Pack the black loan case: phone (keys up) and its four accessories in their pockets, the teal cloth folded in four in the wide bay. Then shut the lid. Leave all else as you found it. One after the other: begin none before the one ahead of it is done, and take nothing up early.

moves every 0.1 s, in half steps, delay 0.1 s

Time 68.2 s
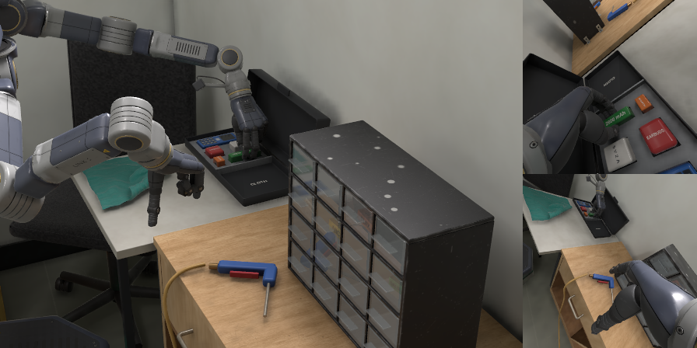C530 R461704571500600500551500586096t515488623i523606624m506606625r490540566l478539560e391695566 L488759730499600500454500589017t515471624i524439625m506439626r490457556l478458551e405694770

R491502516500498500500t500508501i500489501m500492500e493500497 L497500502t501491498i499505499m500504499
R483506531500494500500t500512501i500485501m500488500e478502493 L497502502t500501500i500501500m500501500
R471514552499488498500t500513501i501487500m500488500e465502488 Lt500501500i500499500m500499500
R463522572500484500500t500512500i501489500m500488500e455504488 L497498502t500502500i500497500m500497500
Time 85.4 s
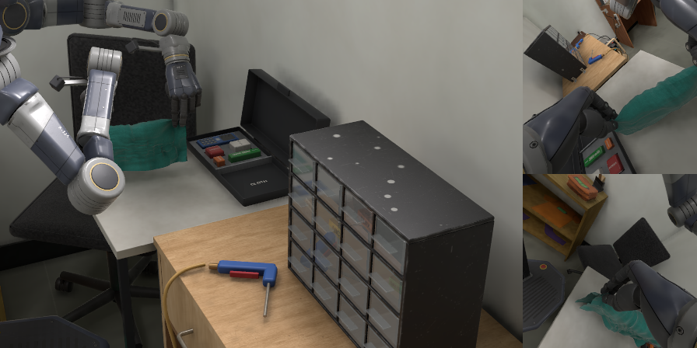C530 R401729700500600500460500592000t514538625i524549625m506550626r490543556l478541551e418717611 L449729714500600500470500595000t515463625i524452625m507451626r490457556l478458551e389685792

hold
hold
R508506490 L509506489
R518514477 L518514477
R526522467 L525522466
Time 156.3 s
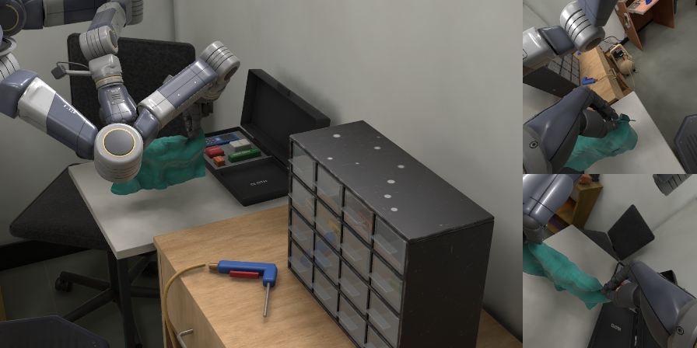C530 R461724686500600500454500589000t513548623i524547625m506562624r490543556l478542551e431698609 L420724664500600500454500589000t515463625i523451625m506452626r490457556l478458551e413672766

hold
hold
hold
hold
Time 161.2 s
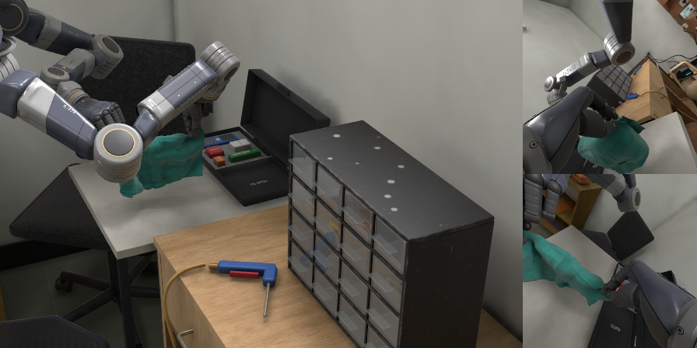C530 R461724686500600500453500589000t513548623i524547625m506562624r490543556l478542551e431698609 L419724664555578469449561561000t515463625i523451625m506452626r490457556l478458551e392710773

hold
hold
hold
hold
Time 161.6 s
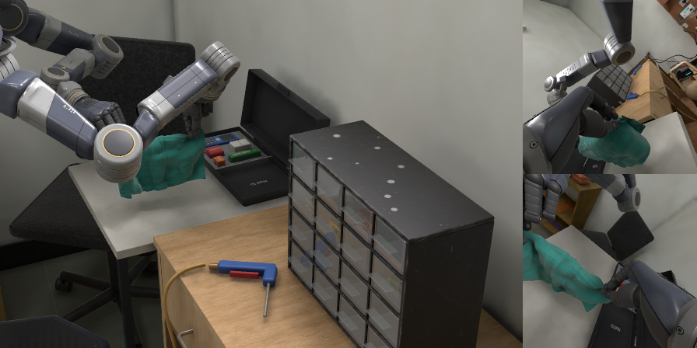C530 R461724686500600500453500589000t513548623i524547625m506562624r490543556l478542551e431698609 L419724664555578469449561561000t515463625i523451625m506452626r490457556l478458551e392710773

hold
hold
hold
hold
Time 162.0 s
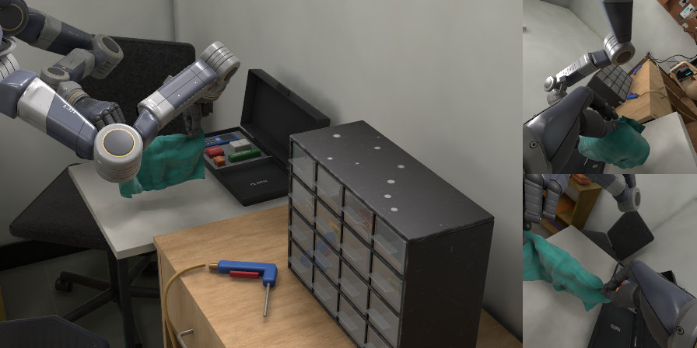C530 R461724686500600500453500589000t513548623i524547625m506562624r490543556l478542551e431698609 L419724664555578469449561561000t515463625i523451625m506452626r490457556l478458551e392710773

hold
hold
hold
hold
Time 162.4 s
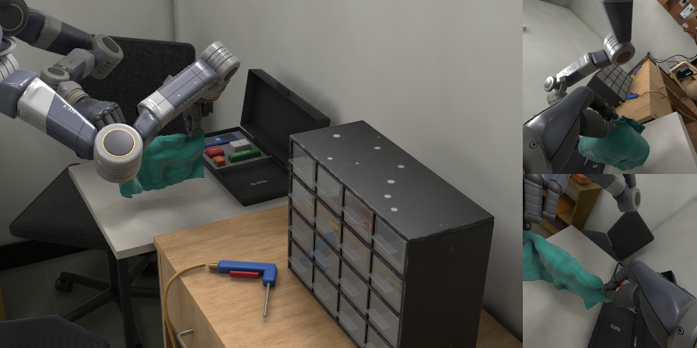C530 R461724686500600500453500589000t513548623i524547625m506562624r490543556l478542551e431698609 L419724664555578469449561561000t515463625i523451625m506452626r490457556l478458551e392710773

hold
R501500494 L501500494502502503500
R504502488 L505500489506504508500
R507502483 L510502483512508514500e540464484
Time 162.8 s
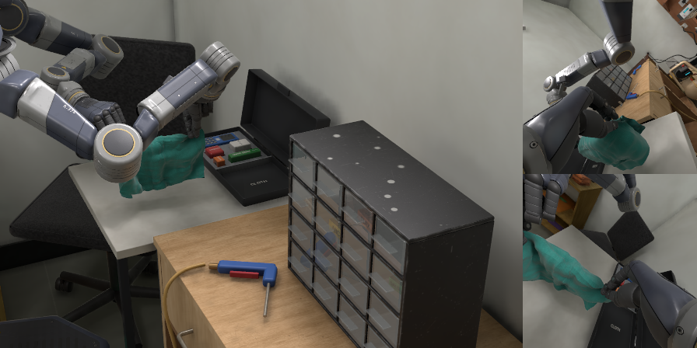C530 R462724685500600500453500589000t513548623i524547625m506562624r490543556l478542551e430698608 L420724663553579469448559562000t515463625i523451625m506452626r490457556l478458551e394709772

R510502479 L513502476515510519500e553448478
R513504474 L517502469519512523500
R514506468 L518502466521514527500
R515506465 L519504465521514527500
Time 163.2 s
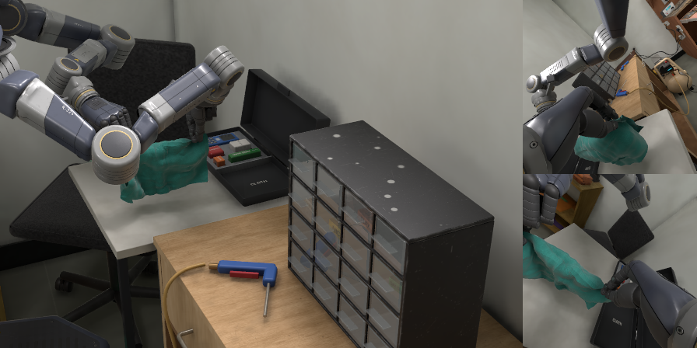C530 R464725681500600501453500589000t513548623i524547625m506562624r490543556l478542551e430698607 L423725659541588475446545571000t515463625i523451625m506452626r490457556l478458551e404700767

R516506464e498494487 L519504465519514528500
R518506466e500490486 L518504466521514530500
R516504467 L518504466519514528500
R512504472 L517504469518512526500
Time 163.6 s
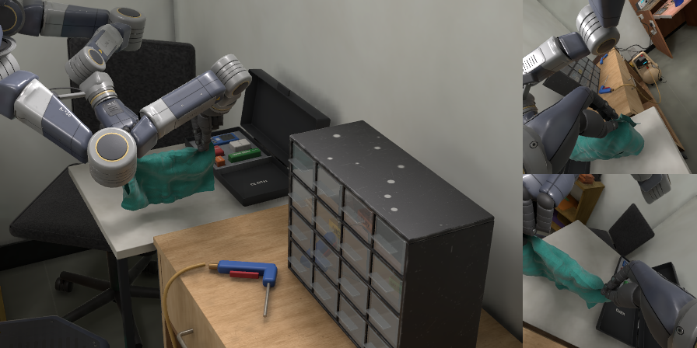C530 R468726673500600501454499589000t513548623i524547625m506562624r490543556l478542551e429697604 L427726651519597487447521582000t515463625i523451625m506452626r490457556l478458551e414684758

R510502479 L513502474516512523500
R507502485 L509500482511508516500
R505504489 L505502489507504510500
R500514497 L499514498503502505500e501500492
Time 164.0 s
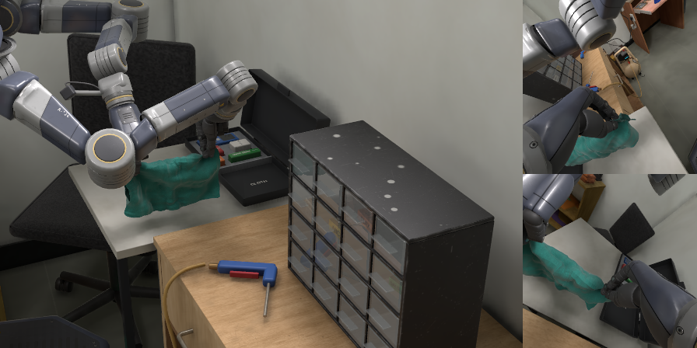C530 R471727667500600501453499588000t513548623i524547625m506562624r490543556l478542551e428697602 L430727645501600499453501588000t515462625i523451625m506452626r490457556l478458551e418677747

R493524507 L493526507e498508504
R486532522 L486536522e493518522
R479536536 L479538536e488524535
R475534544 L475534544e485522542
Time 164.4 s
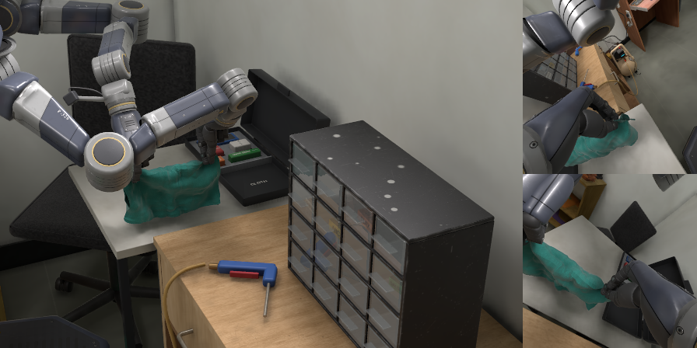C530 R470732669500600501454499589000t513548623i524547625m506562624r490543556l478542551e427699602 L429732647500600500453500588000t515462625i523451625m506452626r490457556l478458551e417679749

R473530548 L472530547e483518546
R473530545 L473532545
R475532542 L476532543
R477534540 L477534540
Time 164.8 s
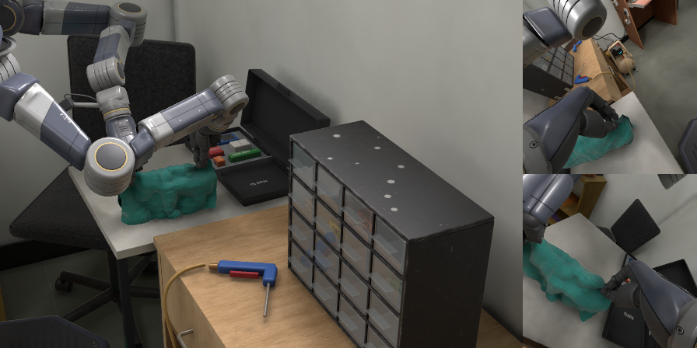C530 R465740679500600500453500589000t513548623i524547625m506562624r490543556l478542551e426704606 L424740657500600500453500588000t515462625i523451625m506452626r490457556l478458551e414683759

R477534540 L477534540
R477534540 L477536540
R476534539 L477536540e476514536
R476536539 L476536539
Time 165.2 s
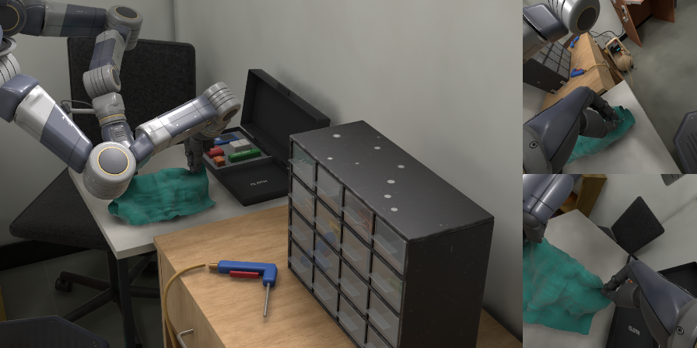C530 R461747687500600500453500588000t513548623i524547625m506562624r490543556l478542551e425708611 L419747665500600500453500588000t515462625i523451625m506452626r490457556l478458551e409689767

R476534539e499510520 L476536539
R479534539 L476534539
R479534536 L479534539
R480528531 L483528531
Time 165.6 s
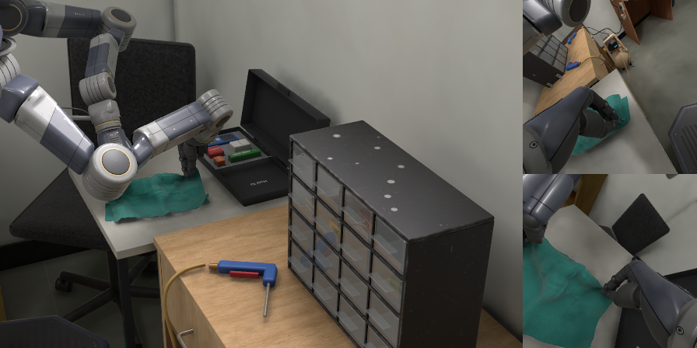C530 R456756697500600500453500589000t513548623i524547625m506562624r490543556l478542551e424712616 L414756675500600500453500588000t515462625i523451625m506452626r490457556l478458551e400693777

R484520523 L486522522
R492510513t503499500i500501500m500501500r500499502l500499501 L491510511t501492498i500499500m500500498r500501502l500501501
Rt502488501i500510501m500503500r500499504l500499503 Lt500502499i501488502m500490499r500502506l501502505
R499496498t502481501i500517501m500504501r500497507l501497506 Lt500510499i501485500m500484499
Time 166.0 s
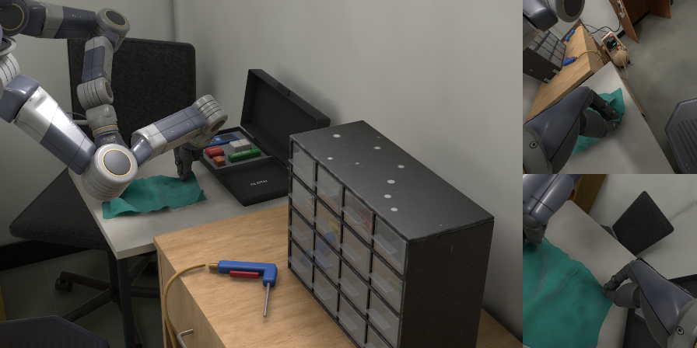C530 R453760701500600500453500589000t513548623i524548625m506562624r490543556l478541551e424713618 L412760679500600500453500588000t515462625i523450625m506451626r490458556l478458551e397695780

R499496498t502481501i501515501r500498507l501498507 Lt500513500i500485501m500485500l500501503
Ri500510500 Lt500509500i500493499m500491500r500500502l500500502
R497496500 L498496501t500503500m500497500r500500502
R497484500r500500502 L498484501r500500502l500500502
